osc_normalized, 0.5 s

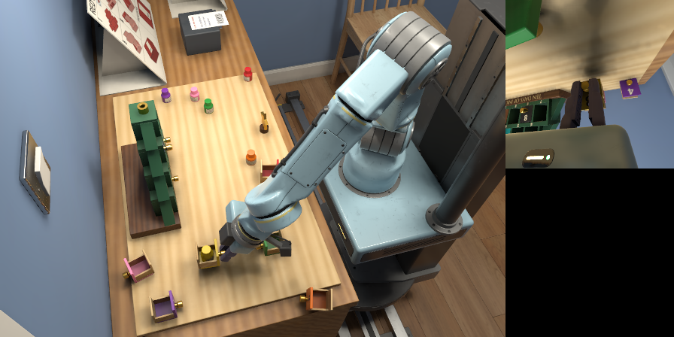R 499 208 856, 47 -6 -88, 12 99 -1, 11. Camera 552 617 1678, -16 -59 -79, -97 25 0

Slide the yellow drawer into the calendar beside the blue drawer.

[-0.184, -0.591, 0.317, 0.006, 0.012, 0.033, 1.00]
